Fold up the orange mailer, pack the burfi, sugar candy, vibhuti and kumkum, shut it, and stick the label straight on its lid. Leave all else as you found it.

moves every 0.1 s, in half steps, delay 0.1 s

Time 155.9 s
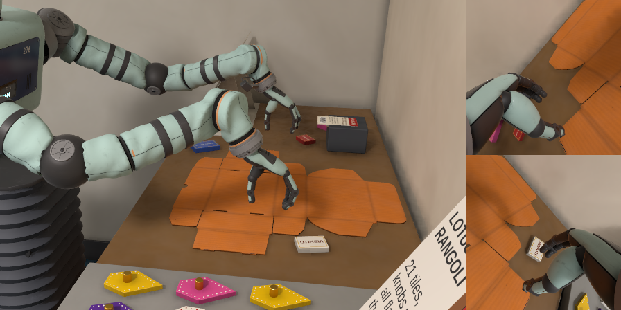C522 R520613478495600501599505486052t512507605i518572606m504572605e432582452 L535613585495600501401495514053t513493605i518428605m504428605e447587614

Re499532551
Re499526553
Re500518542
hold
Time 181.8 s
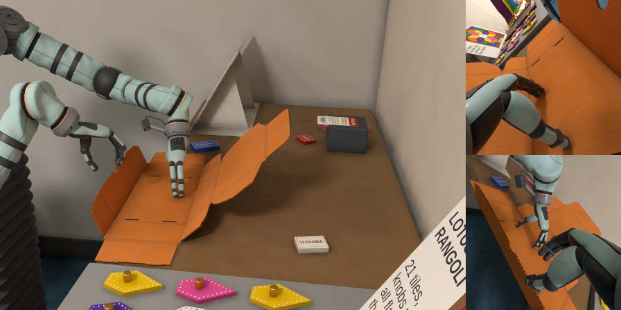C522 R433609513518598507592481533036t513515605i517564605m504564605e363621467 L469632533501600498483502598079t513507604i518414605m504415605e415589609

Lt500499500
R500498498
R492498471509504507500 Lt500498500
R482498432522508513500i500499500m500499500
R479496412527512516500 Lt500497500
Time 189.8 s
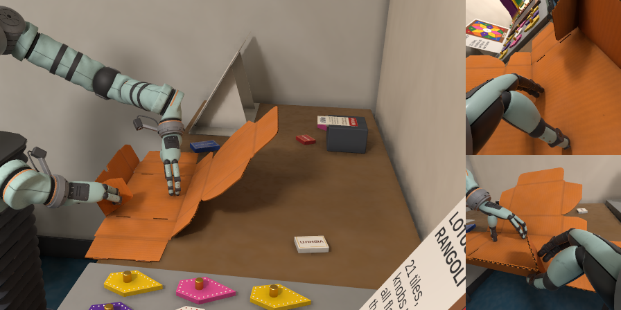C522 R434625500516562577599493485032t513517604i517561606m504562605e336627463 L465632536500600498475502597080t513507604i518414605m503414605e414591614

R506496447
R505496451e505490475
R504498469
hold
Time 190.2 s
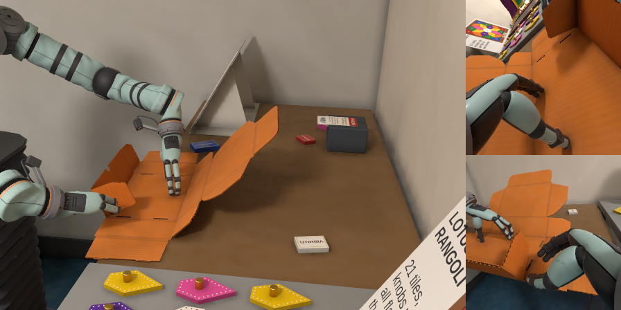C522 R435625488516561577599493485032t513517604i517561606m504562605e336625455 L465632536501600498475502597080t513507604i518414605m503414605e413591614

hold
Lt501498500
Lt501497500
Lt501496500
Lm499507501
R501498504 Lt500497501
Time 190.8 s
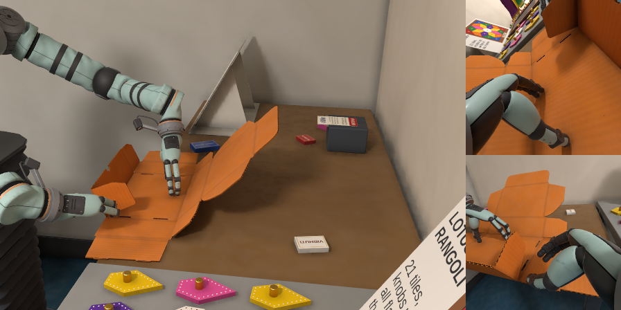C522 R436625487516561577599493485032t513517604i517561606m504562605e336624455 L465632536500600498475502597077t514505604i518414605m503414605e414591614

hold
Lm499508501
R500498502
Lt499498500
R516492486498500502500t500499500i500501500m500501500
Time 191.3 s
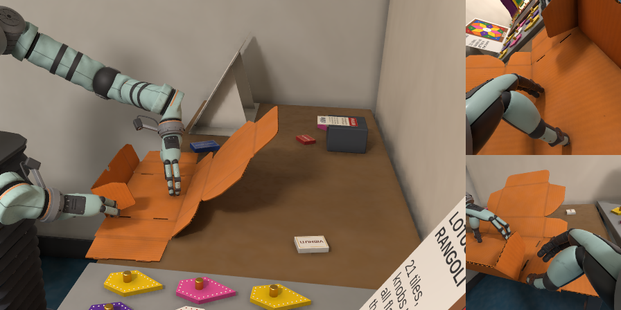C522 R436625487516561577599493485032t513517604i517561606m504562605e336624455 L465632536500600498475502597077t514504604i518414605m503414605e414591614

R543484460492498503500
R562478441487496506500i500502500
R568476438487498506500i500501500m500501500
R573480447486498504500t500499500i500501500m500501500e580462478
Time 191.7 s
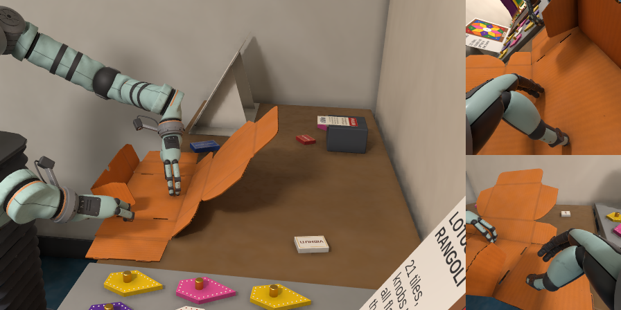C522 R446622477512567574599495488034t513516604i518563606m504562605e346620448 L465632536500600498475502597077t514504604i518414605m503415605e414591614

R584488466486498504500i500501500m500501500
R592492479486500504500t500498500i500502500m500502500 Lt499498500
R595496486486500504500i500501500m500501500
R594506493486498504500t500498500i500501500m500502500
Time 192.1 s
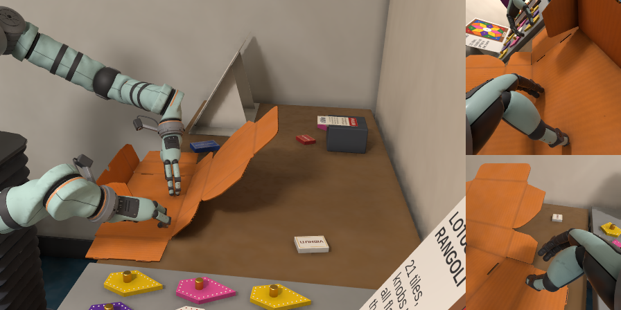C522 R465620469509573568599498490036t513515604i518564606m504564605e365610445 L466632536500600498475502597077t513504604i518414605m503415605e414591614

R591520499486498504500i500501500m500501500
R588530506488500504500t500498500i500502500m500501500
R586536508t500499500m500501500
R568534527t500498500 Lt498498500
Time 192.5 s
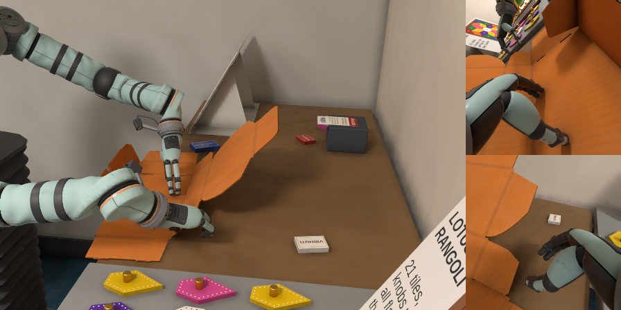C522 R485625469504578563600501492039t513513604i518566606m504565605e385598452 L466632536500600498475502597076t513504604i518414605m503415605e414591614

R539524561t500499500i500501500m500501500
R506508570500502500500 Lm500507502
R472484544508500501500
R451470525518496501500
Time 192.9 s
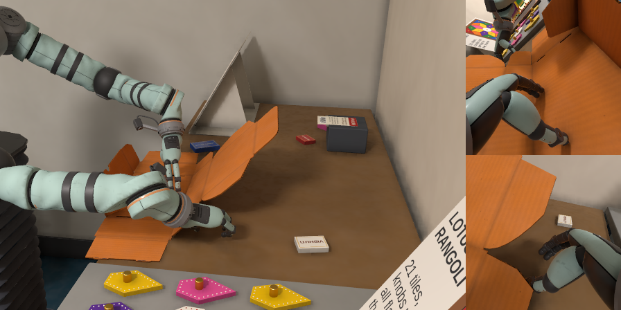C522 R491629479504577563600501492041t512512604i518567606m504566605e394591461 L466632536500600498475502597076t513503604i518414605m503414605e414591614

R447468526527494502500
R459476540531494504500 Lm499508501
R482490557533494505500t501499500
R498500569531494506500 Lt500499500
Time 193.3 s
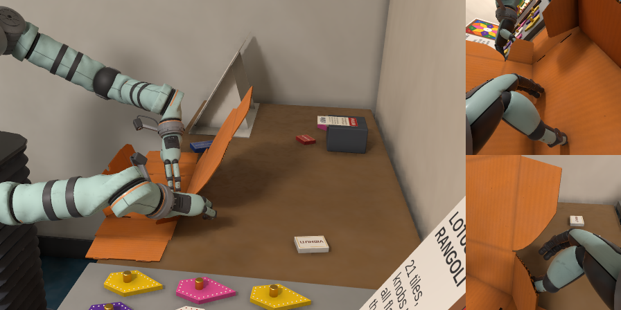C522 R482623487501563577600504496041t512513604i518567606m504567605e385601459 L466632536501600498475502597075t512502604i518414605m503415606e414591614

R504506572525494505500 Lm500507501
R499506561516496502500t502505501i500495500m500495500 Lt501500500
R483502537t502500501 Lm500505501
R472502518t501500500i500494500m500495500 Lt501500501m500503501
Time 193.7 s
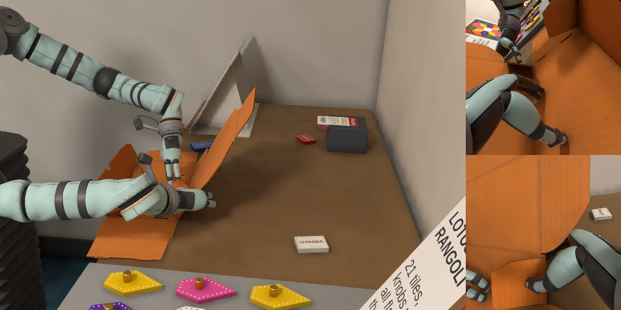C522 R481624500496550586600507500038t512513605i518564606m504564605e387602465 L466632536501600498475502597073t512502604i518414605m503418605e414591614

R467502513i500494500m500495500 Lt501500500
R467502511500500500500i500494500m500495500 Lm500502501
R469502510i500494500m500495500 Lt502500500m500501501
R475500508i500494500m500495500 Lm500500501
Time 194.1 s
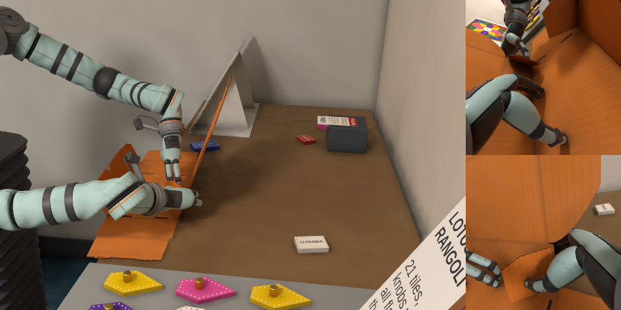C522 R475625502497550586600507500033t512512604i518557606m504558605e380609465 L466632536501600498475502597073t512502604i518414605m503418605e414591614

Ri500498499m500495500
R496500503t501506499i500494498m500498499 Lm500499501
Rt502523495i499485495m500494497
Rt504536489i499477491m500489495 Lt502500500m500498501
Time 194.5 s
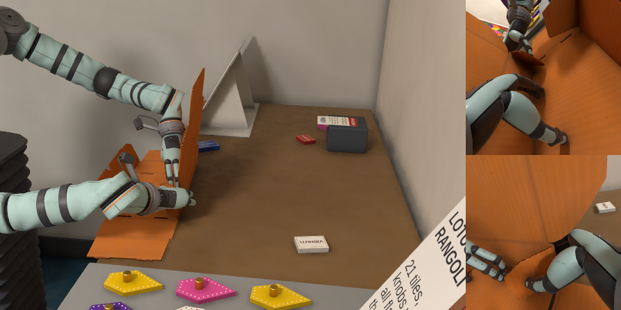C522 R473625503497550586600507500028t512514604i518555605m504555605e378611464 L466632536500600498475502597073t513502604i518414605m503417605e414591614

Rt504536486i499475488m500487494
Rt503524489i499478488m500487494 Lt502501500m500498501
Rt502521490i499477489m501487495 Lm500498501
Rt503522489i498476488m501486494 Lt502501500m500497500
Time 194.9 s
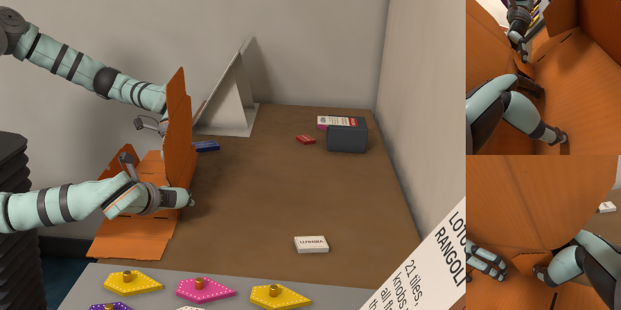C522 R473625503497550586600507500002t513532601i517546603m503548603e378611465 L466632536500600498475502597073t513501604i518414605m504417606e414591614

Rt503523488m501486494 Lt502501500
Rt503525487
Lm499496501
hold
Lm499495501
hold
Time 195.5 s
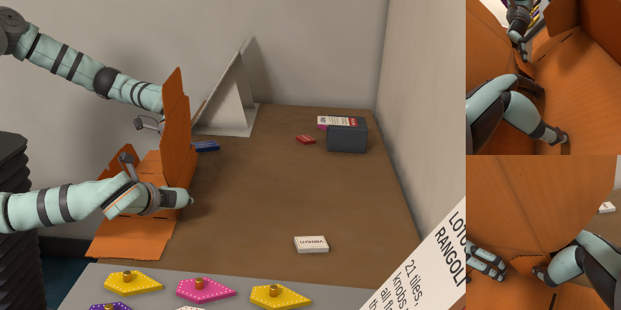C522 R473625503497550586600507500001t513530602i518543604m506545603e378611464 L466632536501600498475502597074t514502604i518414605m504417605e414591614

Lm498495500
Lm498494500
hold
Lm498494500
Lm498494500
Lt501500500
Lm498494500
Rt504526486i498479488
Lm499494500
Lm499494500
Rt504526487i498480488
Rt502513495i499490495m498494497 Lt500501500
Rt500499500i500501500m500500501
Rm501501500
Rt500499500i501501500m501501500
Rt500498500i500501500m501502499
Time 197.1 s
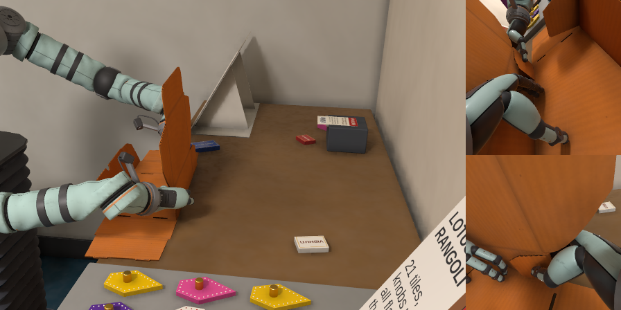C522 R473625503497550586600507500005t513529602i517546605m506547604e378611464 L466632536500600499475501597075t514502604i518414605m503414605e414591614

Rt500497500i500502500m501503500
Rt500490501i500513500m500511500
Rt500487502i500516500m498515501 Lm500495500
Rt500487501i499516499m497510501
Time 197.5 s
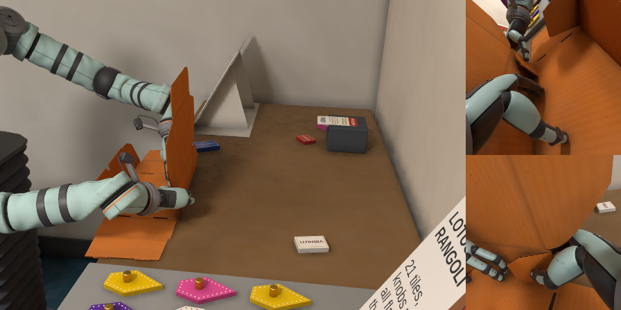C522 R472625503496550586600507500014t513524603i518551605m507552604e378611464 L466632536500600499475501597075t514502604i518414605m503414605e414591614

Rt500491501i499511499 Lt499500500m500496500
Rt500499500i500503500m498500500
Rt500503500i500497501
Ri500495501
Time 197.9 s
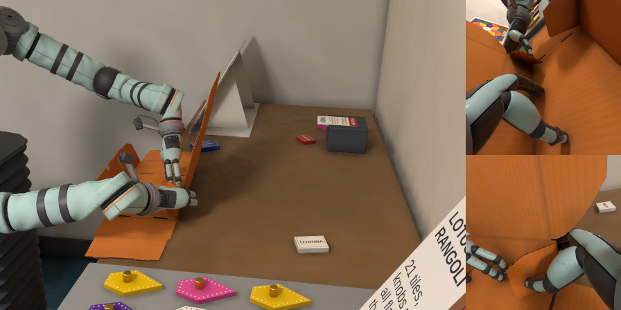C522 R472625503496550587600507500040t512512604i517567604m504562605e378611464 L466632536500600499474501597075t514502604i518414605m503414605e414591614

Rt500503500
Rt500503500
Lm500497500
hold
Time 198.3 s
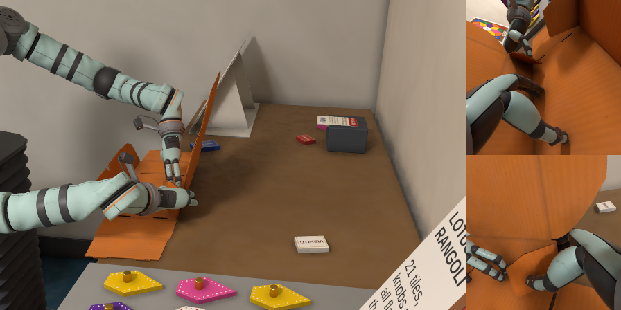C522 R472625503496550587600507500034t512515604i517562605m504562605e378611464 L466632536500600499474501597075t514502604i518414605m503414605e414591614

Rt501502500
hold
hold
R496496486
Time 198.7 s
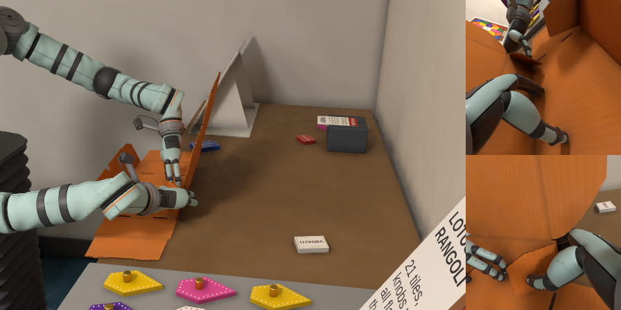C522 R472625503496550587600507500033t513516604i517562605m504562605e378611464 L466632536500600499474501597075t514502604i518414605m503414605e414591614

R495496462 Lm500498501
R494496446t500501500
R494496442t500505499i500496499m500499500 Lt498500500
R492498445t499500500i500498500m500500501
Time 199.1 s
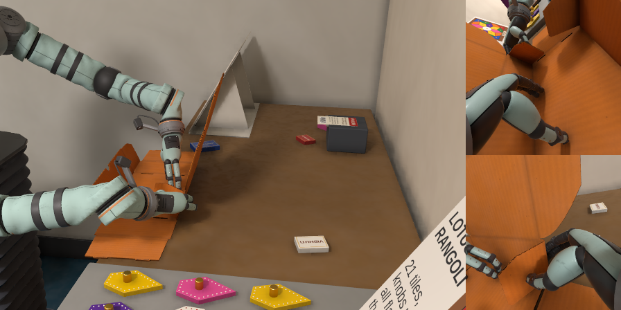C522 R472625496496550586600507500032t513517604i517563605m504562605e377610461 L466632536500600499474501597075t514502604i518414605m503414605e414591614

R492498445
R494496460 Lm501498500
R498496484t500499500
hold
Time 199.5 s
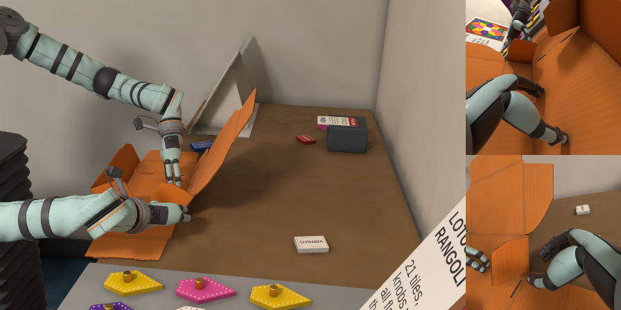C522 R470625485496550586600507500031t512518604i517561605m504562606e376608456 L466632536500600499474501597075t513502604i518414605m503414605e414591614

R500498500
Rt500499500i500501500
R487494496493502495500m500501499e486512504 Lm501499501
R466488491482504484500m500500499
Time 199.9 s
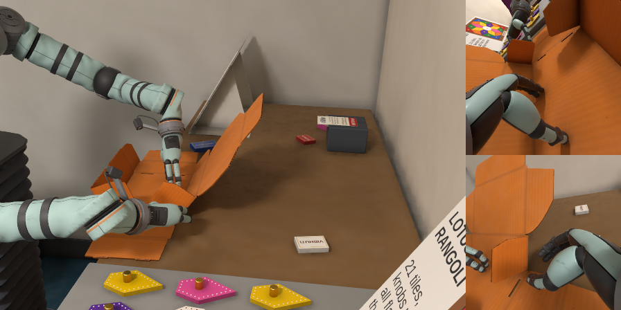C522 R470625484497551586600506500032t512517604i517562605m504562606e376608456 L466632536500600499474501597075t514502604i518414605m503414605e414591614

R454484490475504479500t500498500i500502500m500502500
R452482489475504477500t500499500i500501500m500501500
R450484489475504477500t500497500i500503500m500503500
R450486491473504480500t500499500i500501500m500501500
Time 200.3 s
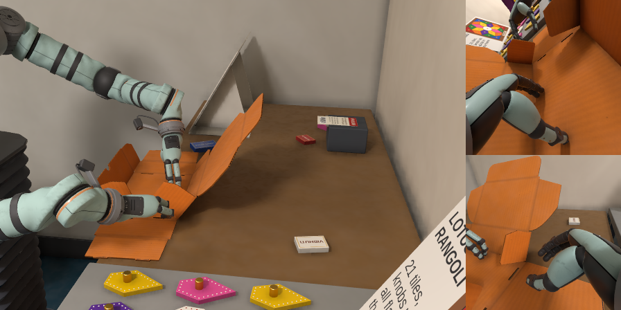C522 R461622481510566575599490496034t512516604i517563605m504563605e365615453 L466632536500600499474501597075t514502604i518414605m504414605e414591614

R451488495473504480500t500497500i500503500m500503500
R449492499475504477500t500499500i501500500m500501500
R448494501475504477500t500497500i500503500m500503500
R448496503475504479500t501499500i500501500m500501500e440522519 Lt498500499
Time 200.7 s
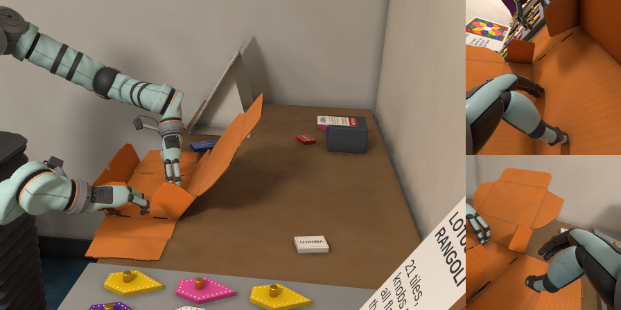C522 R450620480524577559596473496039t512514604i518565605m503566605e351620452 L466632536500600499474501597075t513502604i518414605m504414605e414591614

R448500505475504479500t501496500i500503500m500503500e441522525
R448500505473504480500t500499500i500501500m500500501e437520525
R448500505473504480500t500497500i500503500m500503500 Lt498499500m500500501
R448500505475504477500t500500501i500501500m500500499
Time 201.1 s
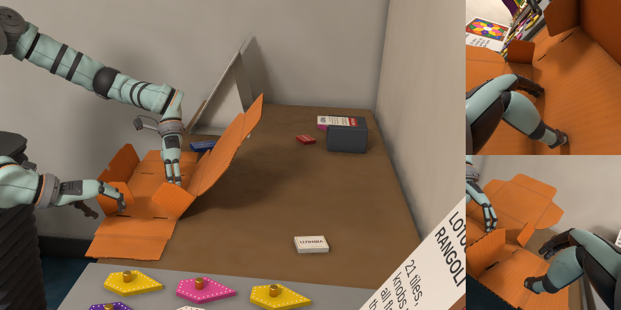C522 R439620480539582541590457500043t513511604i518568605m503568606e337625457 L466632536500600498474502597075t513502604i518414605m504414605e414591614

R452508503475504477500t500496501i500503500m500503500
R457516498473504480500t500499500i500500499m500501500
R471522492473504480500t500497500i500503500m500504500
R488528486475504477500t500499500i500501500m500501500
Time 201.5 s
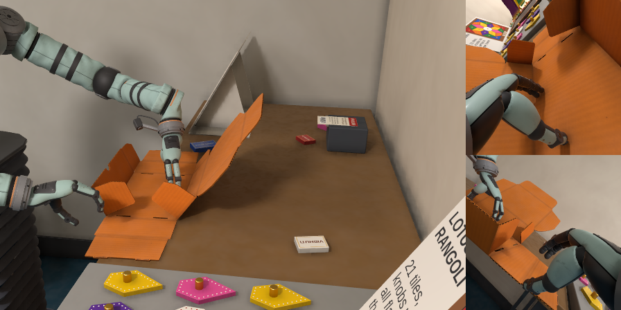C522 R429623479554581523582443507048t513509605i518569605m503570605e321627463 L466632536500600498474502597075t513502604i518414605m503414605e414591614

R505544475479504483500t500495500i500505500m500504500 Lt499500500
R519560463489502492500t500499500i500501500m500501500 Lm501501500
R544550465495500497500t500494500i500506500m500506500
R574526479t500498500i500501500m500501500e571504486
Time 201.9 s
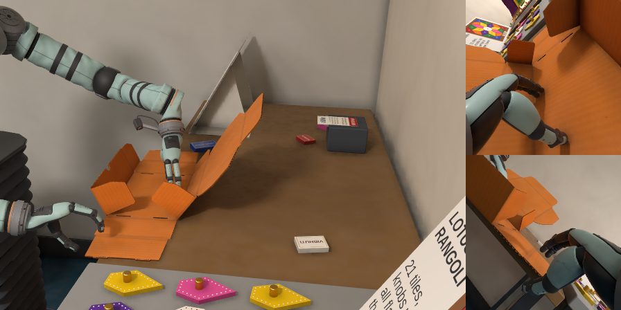C522 R432633473563577511576436513054t513506605i518573605m503573605e314626461 L466632536500600499474501597075t513502604i518414605m503414605e414591614

R568488494497492505500i500501500m500501500e578500479
R535444503491480509500t500498500e561480443 Lt500499500m501501501
R510422513486472512500t500500499i500497500m500497500
R503420522484470514500t500511500i500492500m500496500
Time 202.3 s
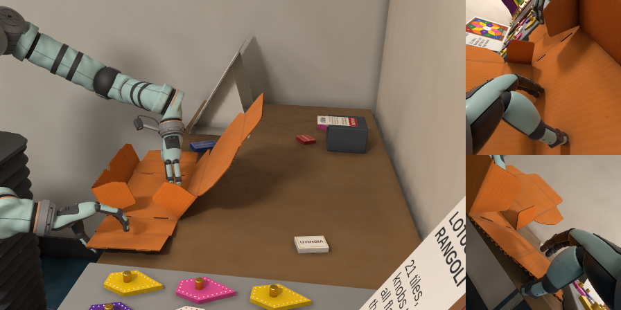C522 R443628472559580514576440524060t513502605i518575605m503575605e328624453 L466632536500600499474501597075t513502604i518414605m503414605e414591614

R504428530484470514500t501523498i500486499m500493499
R505436536484470512500t502535494i499479497m500490498
R504444542481468509500t502533492i499481496m500490498 Lm501502501
R505450550481468509500t498488501i500509501m500502501 Lm502502502
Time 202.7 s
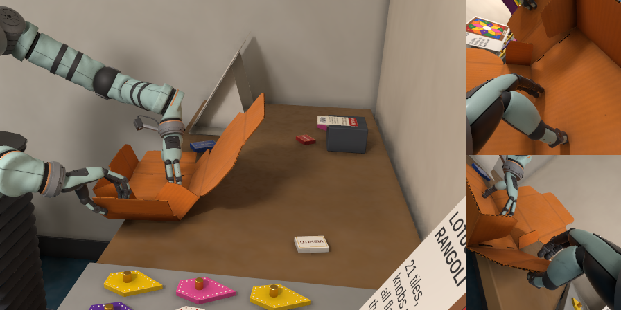C522 R444614478548587515573452548021t514527602i517556604m503565604e341615439 L466632536500600499474501597075t513502604i518414605m503414605e414591614

R506456554481468507500t498473504 Lm502503502
R502462556482468505500t498469502m500506501e569462488
R500468559482468505500t500480499e566466499
R499474563480468503500m500501500e566468507
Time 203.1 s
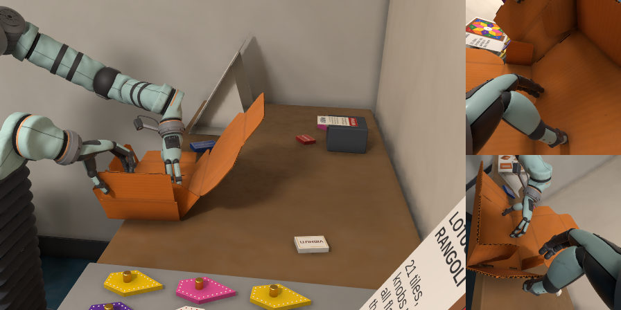C522 R445606490541591512561463570051t512504604i517568605m503569605e355605433 L466632536501600498474502597075t513502604i518414605m503414605e414591614

R499482565480468501500t500496499i500501500e561472514
R499488565482470501500t500501500e557478520 Lm502503501
R499492535492484501500t500505500 Lm502504501
R498498486506506501500t500507501
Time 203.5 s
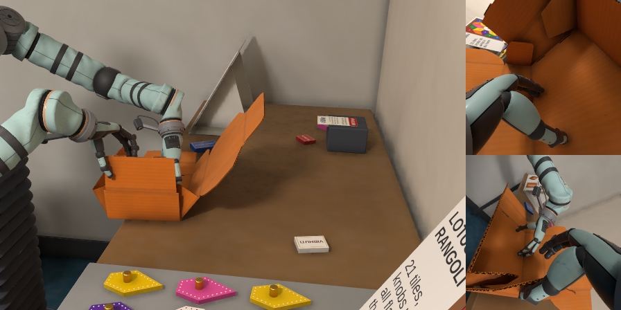C522 R444603503538592508543475586059t512498603i517569605m503570605e368599435 L466632536501600498474502597075t513502604i518414605m503414606e414591614

R499502454514520500500t500508501 Lm502504501
R499506448516524500500t500508501
R499512450514526500500t500508500
R499516452514526500500t500507500
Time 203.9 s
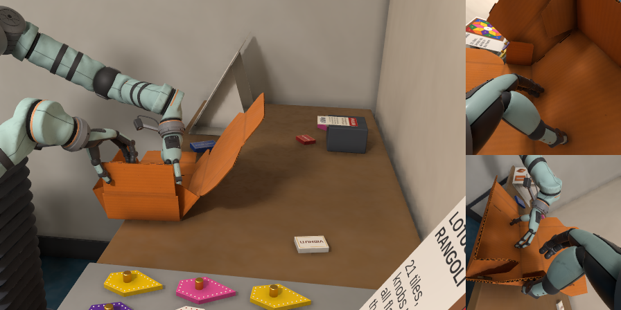C522 R444605494539591512555467577051t512506604i517569605m503570605e362601433 L466632536501600498474502597075t513502604i518414605m503414605e414591614

R500520456516526498500 Lm503505500
R498524456516526496500t501503500
R477518467512520496500e445530508
R451506483t501500500e441518498
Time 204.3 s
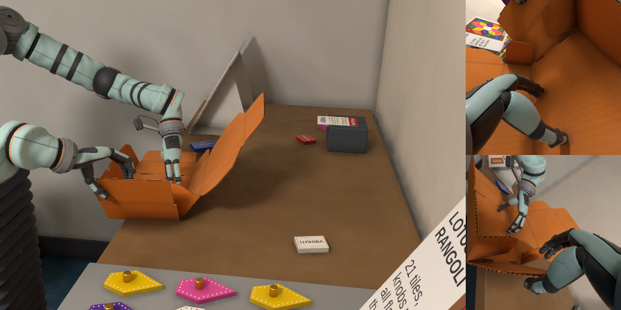C522 R444609483543589515568458560045t513511604i517569605m503570605e351606432 L466632536500600499474501597075t513502604i518414605m504415605e414591614

R436500491t500498500e440506490
R431498496e439500486 Lm501504501
R452480515498502502500e479496491
R488452540499506506500e542492500 Lm501504502
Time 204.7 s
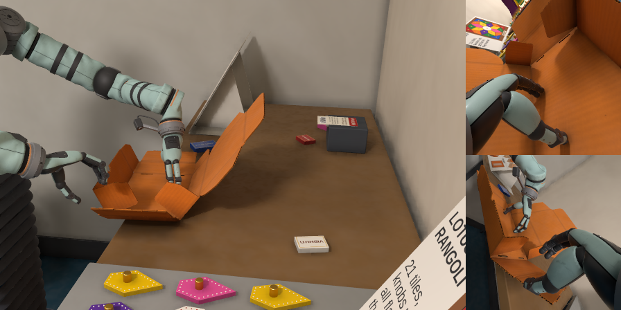C522 R430609482544589514569457558047t513510604i517569605m503570605e337609431 L466632536500600499474501597075t513502604i518414605m504415605e414591614

R525452561498512514500t500496500i500503500m500503500e598492518 Lt501500500
R553476571497520523500t500499500i500501500m500500501e627494542
R565494576497524525500t500495500i500505500m500505500e632494560
R569500575497526525500t500498500i500501500m500502500e623488571
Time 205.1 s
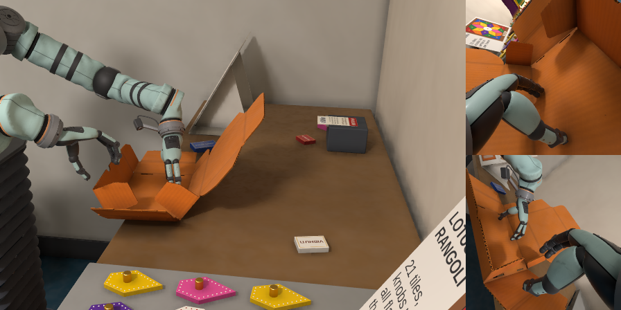C522 R437603495534594508580467550050t513508604i517571605m503571606e354607435 L466632536501600498474502597074t513502604i518414605m504415605e414591614

R569508571498526527500t500495500i500505500m500505500e608484579 Lm500504501
R566520569500526526500t500495500 Lt501500500
R554542553499526524500t500495500i500505500m500505500
R537568531497526525500t500492500i500508500m500508500
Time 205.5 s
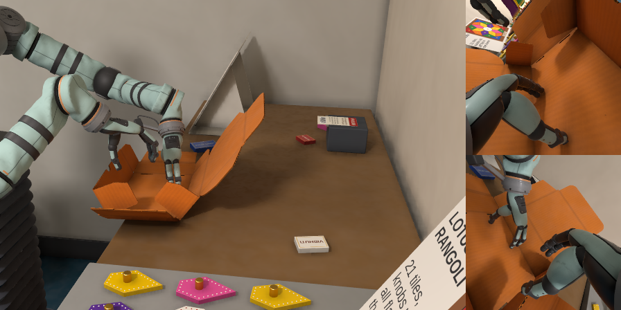C522 R452607509515599503593485532061t512502604i518576605m503576606e378604452 L466632536501600498474502597074t513502604i518414605m504415605e414591614

R522588515497522523500 Lm500504501
R515598506498516516500
R508588501499510508500 Lm499504501
R502568500
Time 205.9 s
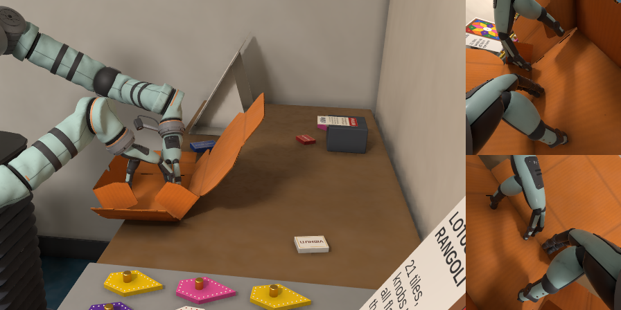C522 R456626512500600500598500518075t512495604i518583605m503583606e381606462 L466632536501600498475502597074t513502604i518414605m504415605e414591614

R498542498 Lt502501500
R498516498
Lm500504501
Rm501498501
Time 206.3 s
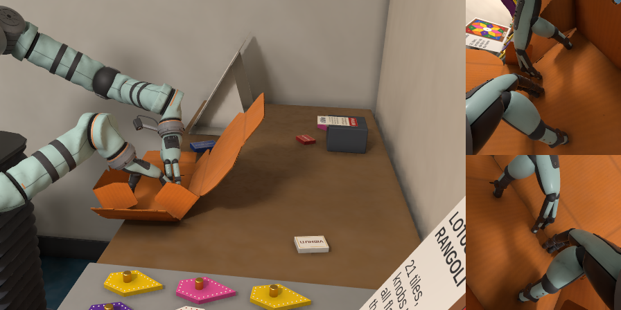C522 R456632512502600500599499517076t512495604i518583605m503584605e379609462 L465632536501600498475502597075t514502604i518414605m503414605e414591614

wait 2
Rt500501500 Lt501500500
hold
Rt500501501
Rt500502501
hold
Rm501498502
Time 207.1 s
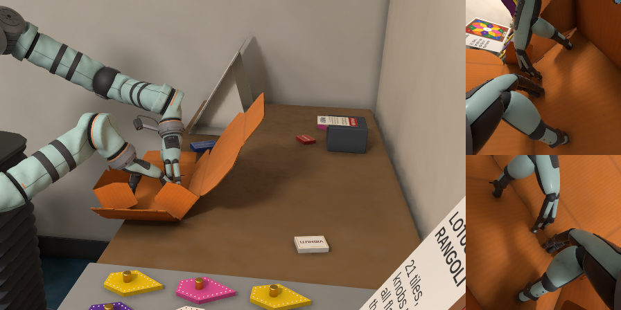C522 R457632512502600500599498517075t513495605i518583605m503584605e379609462 L466632536501600498475502597075t514503604i518414605m503414605e414591614

hold
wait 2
L484472529t500497502i500504500m501508501
Rm500497501 L471440555m500505500
Rt500502500m500498501 L469438565499492504500t498497501i500502500m500499499
